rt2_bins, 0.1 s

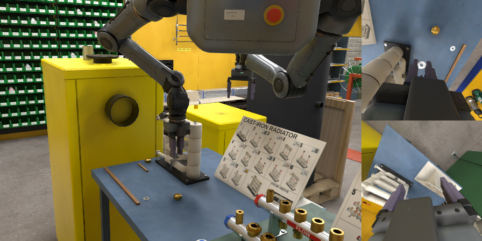R 534 6 347, 0 0 -100, 0 -100 0, 94. L 240 241 159, 0 0 -100, -66 75 0, 22. Base. Camera -940 15 608, 95 17 -26, 18 -98 3

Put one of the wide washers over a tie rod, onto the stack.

0 128 128 128 128 128 128 0 132 125 145 128 128 128 207 128 128 128
